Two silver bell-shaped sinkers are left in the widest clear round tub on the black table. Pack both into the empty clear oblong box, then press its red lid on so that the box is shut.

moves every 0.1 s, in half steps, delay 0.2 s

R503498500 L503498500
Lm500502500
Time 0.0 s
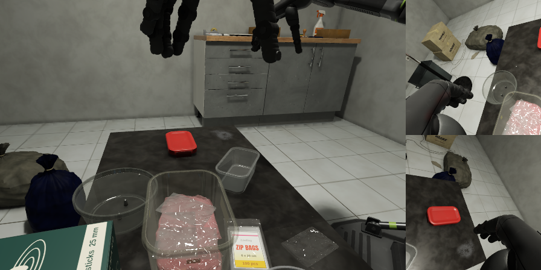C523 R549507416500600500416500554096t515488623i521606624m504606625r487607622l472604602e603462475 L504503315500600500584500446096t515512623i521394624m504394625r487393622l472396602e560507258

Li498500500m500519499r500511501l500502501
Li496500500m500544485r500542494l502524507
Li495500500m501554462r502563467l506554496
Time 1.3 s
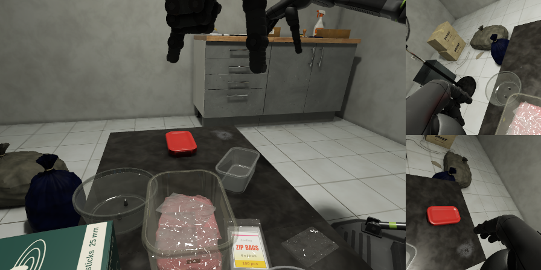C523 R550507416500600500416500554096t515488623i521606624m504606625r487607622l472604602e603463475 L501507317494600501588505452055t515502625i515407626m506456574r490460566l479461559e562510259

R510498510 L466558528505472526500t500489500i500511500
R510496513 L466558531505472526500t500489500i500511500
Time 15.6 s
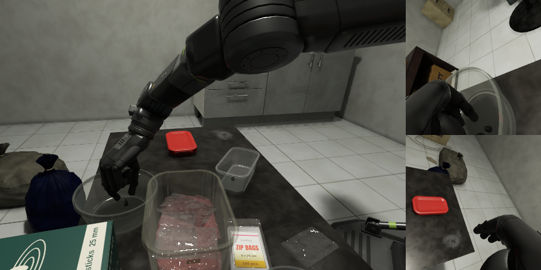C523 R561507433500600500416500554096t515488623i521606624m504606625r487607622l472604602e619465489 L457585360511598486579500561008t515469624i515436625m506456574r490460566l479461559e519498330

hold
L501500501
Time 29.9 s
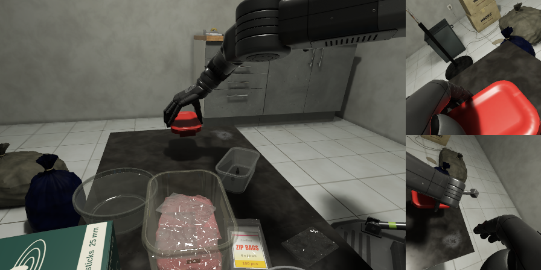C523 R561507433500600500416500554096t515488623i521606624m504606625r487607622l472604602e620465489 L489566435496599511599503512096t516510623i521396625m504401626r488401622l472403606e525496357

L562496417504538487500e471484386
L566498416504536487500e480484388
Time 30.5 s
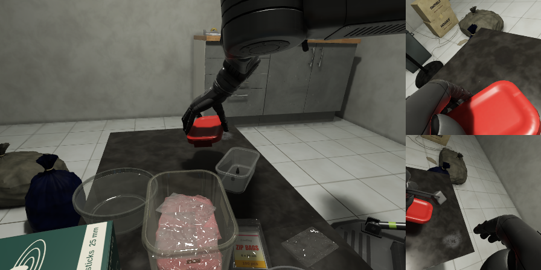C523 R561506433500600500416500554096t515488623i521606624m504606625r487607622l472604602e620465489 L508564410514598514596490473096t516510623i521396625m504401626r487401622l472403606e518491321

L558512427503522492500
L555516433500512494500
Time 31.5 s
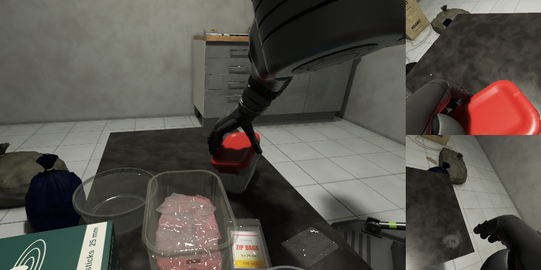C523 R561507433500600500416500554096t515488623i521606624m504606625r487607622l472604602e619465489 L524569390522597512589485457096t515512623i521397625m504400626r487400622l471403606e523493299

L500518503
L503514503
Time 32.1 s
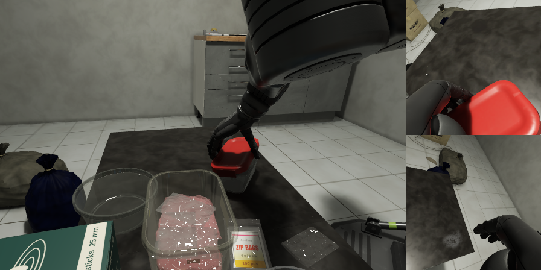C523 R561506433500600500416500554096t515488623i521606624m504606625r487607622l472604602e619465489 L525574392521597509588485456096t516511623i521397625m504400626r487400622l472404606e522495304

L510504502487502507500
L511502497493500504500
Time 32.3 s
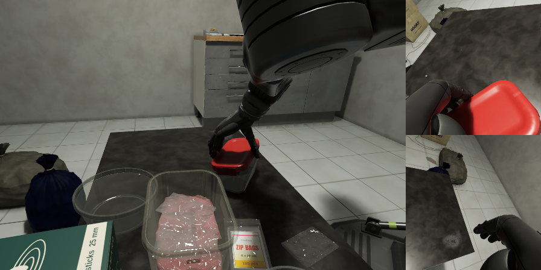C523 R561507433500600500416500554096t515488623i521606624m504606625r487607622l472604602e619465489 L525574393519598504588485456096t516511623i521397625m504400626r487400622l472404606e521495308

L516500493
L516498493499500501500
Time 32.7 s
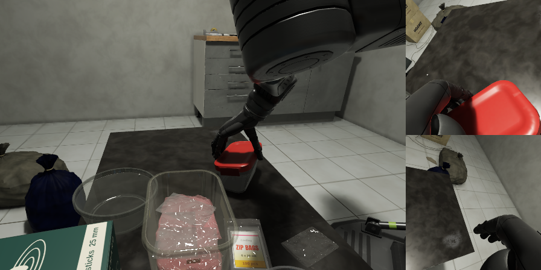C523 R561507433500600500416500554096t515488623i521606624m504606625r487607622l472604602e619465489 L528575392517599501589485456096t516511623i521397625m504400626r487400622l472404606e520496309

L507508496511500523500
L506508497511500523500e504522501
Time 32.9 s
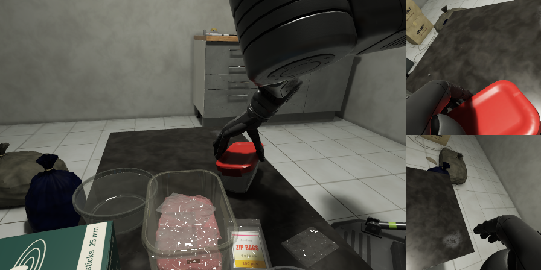C523 R561507433500600500416500554096t515488623i521606624m504606625r487607622l472604602e620465489 L528576392511599503589492456096t516511623i521397625m504400626r487400622l472404606e521498309

L504508499508500517500
L504506499
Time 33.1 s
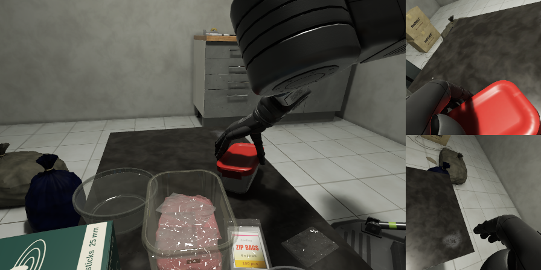C523 R561507433500600500416500554096t515488623i521606624m504606625r487607622l472604602e620465489 L528577392502600507590501456096t516511623i521397625m504400626r487400622l472404606e521500308

L503504500501500504500
hold
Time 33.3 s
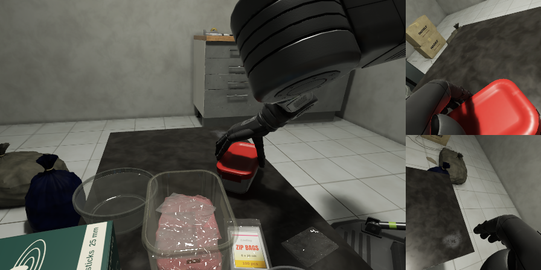C523 R561507433500600500416500554096t515488623i521606624m504606625r487607622l472604602e620465489 L529578392499600509590505456096t516511623i521397625m504400626r487400622l472404607e522501309

Lt501487503i500507502m499505500r500503501
hold
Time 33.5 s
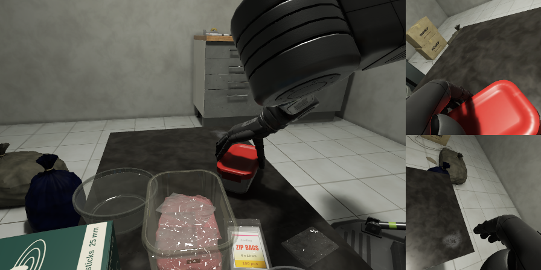C523 R561507433500600500416500554096t515488623i521606624m504606625r487607622l472604602e620465489 L529578392498600509590506456096t516511623i521397625m504400626r487400622l472404607e522502309

Lt501485503i500508502m500506500
L501500499t500477503i500513503m500509500r501504501
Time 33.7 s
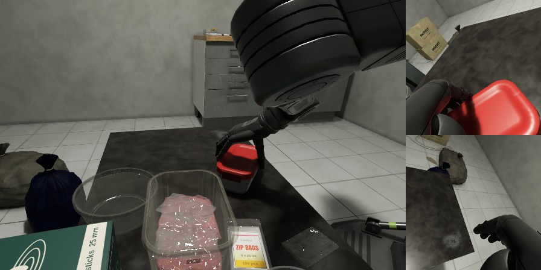C523 R561507433500600500416500554096t515488623i521606624m504606625r487607622l472604602e620465489 L529578392498600509590506456096t516511623i521397625m504401626r487400622l472404607e522502309

L500504500t500474503i500514503m500510500
L500508500t499475503i500514503
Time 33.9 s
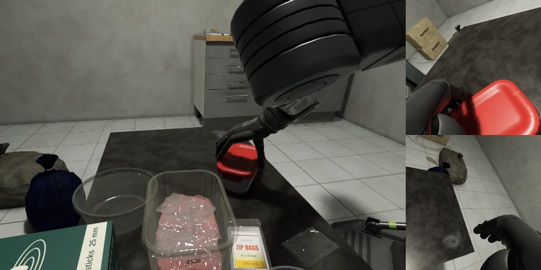C523 R561507433500600500416500554096t515488623i521606624m504606625r487607622l472604602e620465489 L529578392498600509589506456095t517509624i521397625m504401626r488401622l472404607e522502309

L503512500m500510500
L503518500
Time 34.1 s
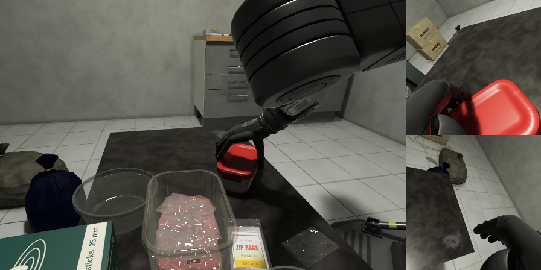C523 R561506433500600500416500554096t515488623i521606624m504606625r487607622l472604602e620465489 L528579392497600510589507456094t517509624i521398625m504401625r488401622l473404606e522502309

L501520499
Lt499471503i500511503m500507500r500501500
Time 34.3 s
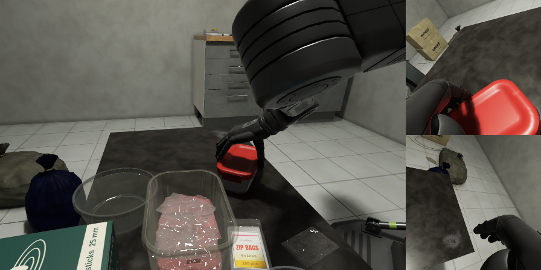C523 R561506433500600500416500554096t515488623i521606624m504606625r487607622l472604602e619465489 L528579392497599510589507456094t516509623i521398625m504401625r488401622l472404606e522503309

hold
L501508499
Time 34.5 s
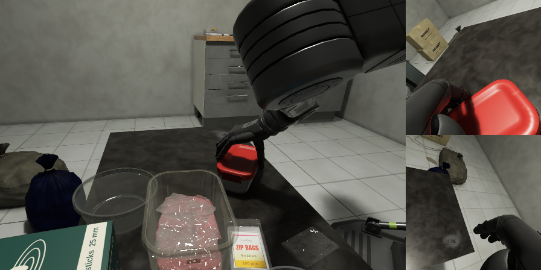C523 R561507433500600500416500554096t515488623i521606624m504606625r487607622l472604602e619465489 L528579392497599510589507456095t516509623i520398625m504401625r488401622l472403606e522503309

L501496499
L501486499
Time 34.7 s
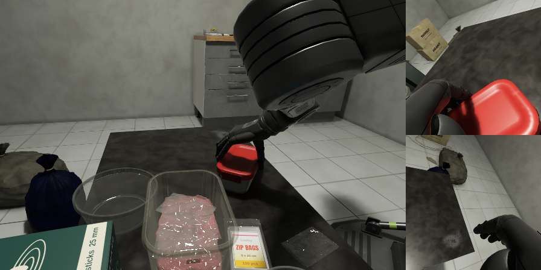C523 R561507433500600500416500554096t515488623i521606624m504606625r487607622l472604602e620465489 L529579392497599510589507456095t516509624i520396625m503401625r488400622l472403606e522503309

L501480499e497484497
L501482499e497484500
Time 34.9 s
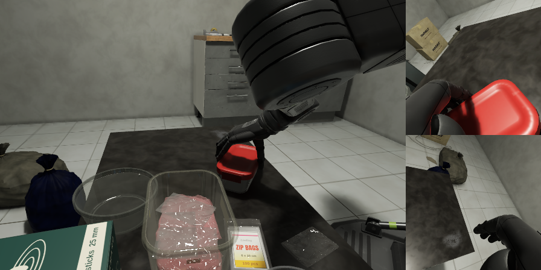C523 R560507433500600500416500554096t515488623i521606624m504606625r487607622l472604602e620465489 L528578392498600509590506456095t516508624i520396625m503400625r488400622l472403606e522503309

hold
hold
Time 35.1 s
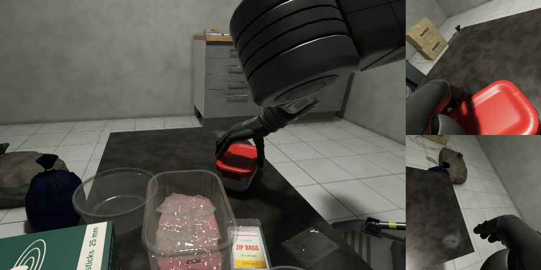C523 R561506433500600500416500554096t515488623i521606624m504606625r487607622l472604602e620465489 L528576392498600509590506456095t516508624i521396625m503400625r488400622l473403606e522501309

hold
L501506501
L503514500t500480503i500510503m501507500
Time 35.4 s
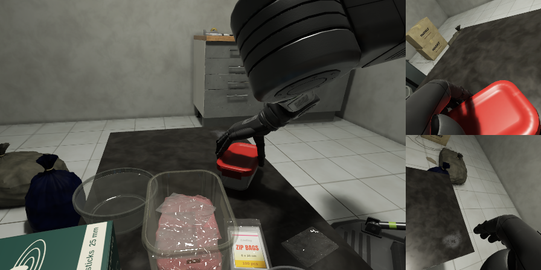C523 R561506433500600500416500554096t515488623i521606624m504606625r487607622l472604602e620465489 L529577392498600509590506456095t516508624i521396625m503400625r488400622l473403606e522501309

L503512500t500493501i500503501m500502500r500501500
Lt500501500i500499500m500499500r500499500l500499500
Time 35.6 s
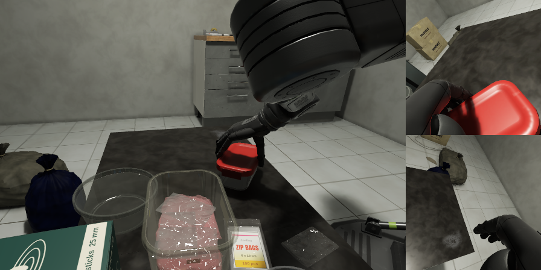C523 R561506433500600500416500554096t515488623i521606624m504606625r487607622l472604602e620465489 L528578392498600509590506456095t516508624i521396625m503400625r488400622l473403606e522502309

L501500499m500499500r500498500
Lt500501500i500498499m500498500r500498500l500498499
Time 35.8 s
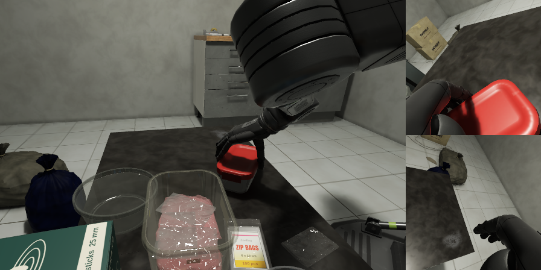C523 R561506433500600500416500554096t515488623i521606624m504606625r487607622l472604602e619465489 L529579392498600509590506456096t516509623i521396625m504400625r488400622l473404606e522502309

Li500497499m500497500r500497500l500497498
Lt500504499i500492496m500493499r500494499l499494497
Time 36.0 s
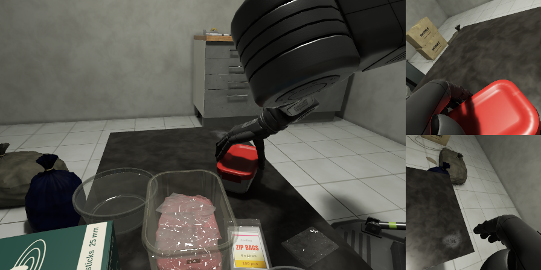C523 R561507433500600500416500554096t515488623i521606624m504606625r487607622l472604602e620465489 L529579392498600509590506456096t516512623i521395624m504399625r488398622l473404606e522502309

Lt499509496i500488493m500490497r500491497l499486491
Lt499508495i501489493r500492497l499485491
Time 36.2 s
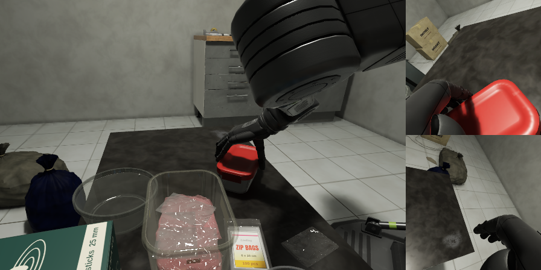C523 R561507433500600500416500554096t515488623i521606624m504606625r487607622l472604602e620465489 L529579391498600509590506456096t516513623i521392623m504395625r488395622l473402606e522502309

Lt499503497i501494496l499492494
Lt500499500i500503500r500498499
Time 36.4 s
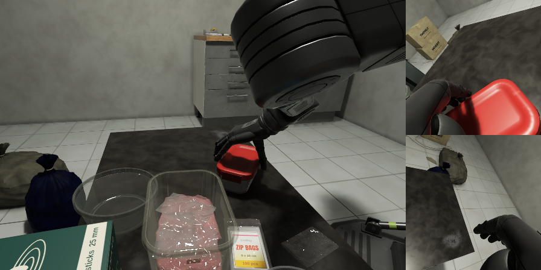C523 R561507433500600500416500554096t515488623i521606624m504606625r487607622l472604602e620465489 L529579391498600509590506456096t515519620i521385620m503389623r488389620l473393600e522502309

Lt502499501i500505502l499498499
Lt502499501l499498498
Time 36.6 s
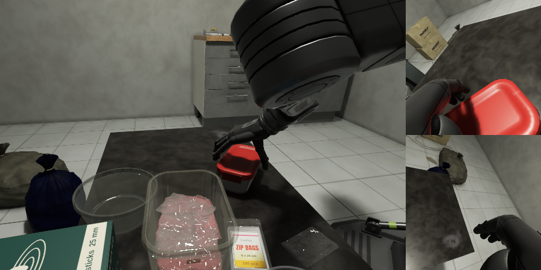C523 R561507433500600500416500554096t515488623i521606624m504606625r487607622l472604602e620465489 L529579391498600509590506456096t515519619i521385619m503388622r488387619l473392600e522502309

Lt499499500i500501501
L501494501l499498498
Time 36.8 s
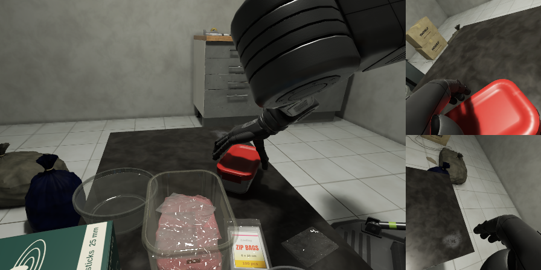C523 R561507433500600500416500554096t515488623i521606624m504606625r487607622l472604602e620465489 L529579391498600509590506456096t517519620i521388620m503387622r488387619l472391599e522502309

L501476501
L500454500
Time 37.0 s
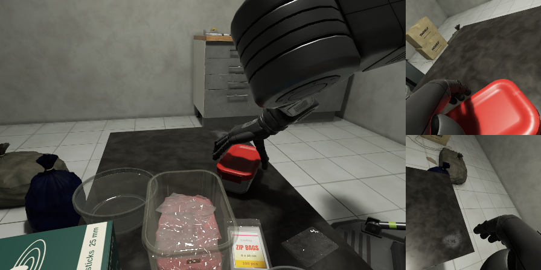C523 R561507433500600500416500554096t515488623i521606624m504606625r487607622l472604602e620465489 L529579392498600509590506456096t515518620i521388621m503387622r488387619l472392600e522502309

L496430499e495460489
L490416498e495450483
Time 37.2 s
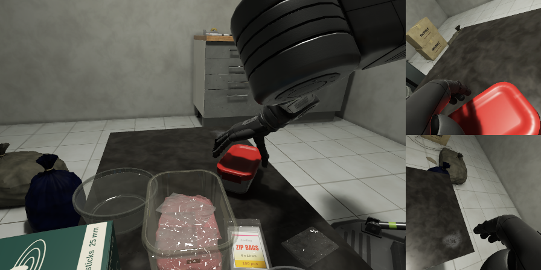C523 R561507433500600500416500554096t515488623i521606624m504606625r487607622l472604602e620465489 L528574392498600509589506456096t515518620i521388621m503387622r488387619l472392600e522500308

L467418498e499448473
L449432496e503454469
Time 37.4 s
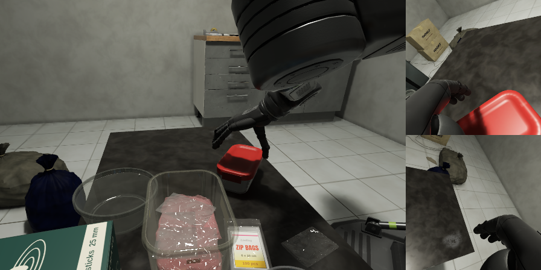C523 R561507433500600500416500554096t515488623i521606624m504606625r487607622l472604602e619465489 L527565392498600510589506456096t515518620i521388621m503387622r488387619l472392600e521495306

L446450496
L458466497
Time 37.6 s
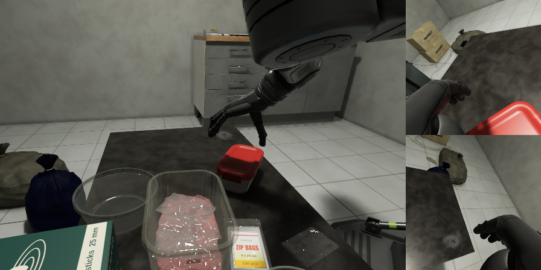C523 R561506433500600500416500554096t515488623i521606624m504606625r487607622l472604602e620465489 L522558391498600509589506456096t515518620i521388621m504387622r488387619l472392600e521490303

L479480498
L494490500
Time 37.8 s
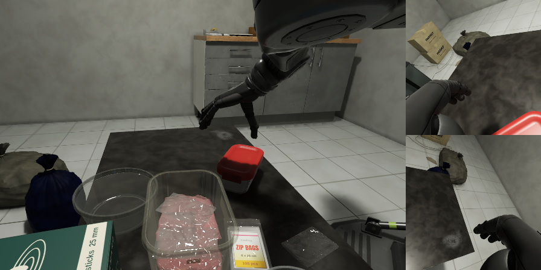C523 R561507433500600500416500554096t515488623i521606624m504606625r487607622l472604602e619465489 L517555391498600509590506456096t515518620i521388621m504387622r488387619l472392600e522487300

hold
L501498501500500500500
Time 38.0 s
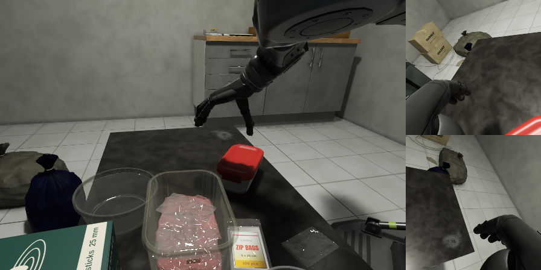C523 R561507433500600500416500554096t515488623i521606624m504606625r487607622l472604602e619465489 L516554391498600509589506456096t515518620i521388621m504387622r488387619l472392600e522487300

hold
hold
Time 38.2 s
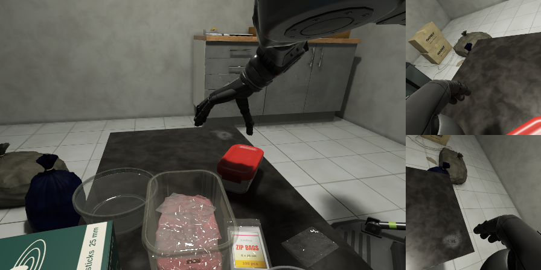C523 R561507433500600500416500554096t515488623i521606624m504606625r487607622l472604602e619465489 L516554391498600509589506456096t515518620i521388621m504387622r488387619l472392600e522487300

L501498499
hold
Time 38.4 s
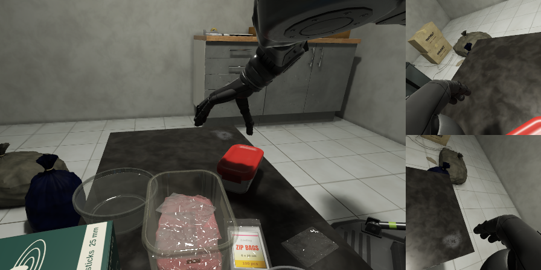C523 R561507433500600500416500554096t515488623i521606624m504606625r487607622l472604602e619465489 L516554391498600509589506456096t515518620i521388621m504387622r488387619l472392600e522487300

hold
hold
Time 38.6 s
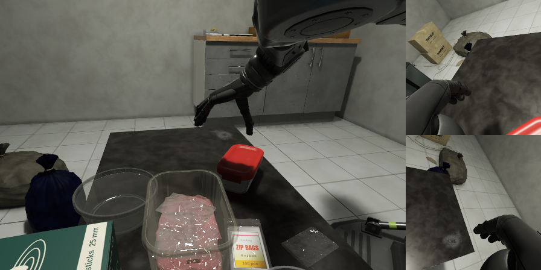C523 R561507433500600500416500554096t515488623i521606624m504606625r487607622l472604602e619465489 L516554391498600509589506456096t515518620i521388621m504387622r488387619l472392600e522487300

hold
hold
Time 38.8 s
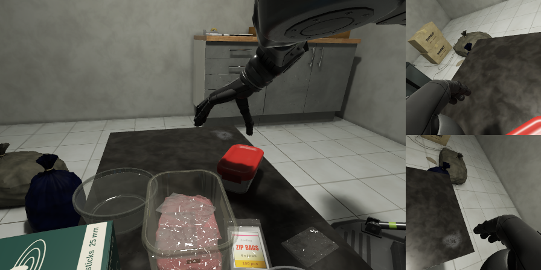C523 R561507433500600500416500554096t515488623i521606624m504606625r487607622l472604602e619465489 L516554391498600509589506456096t515518620i521388621m504387622r488387619l472392600e522487300

done
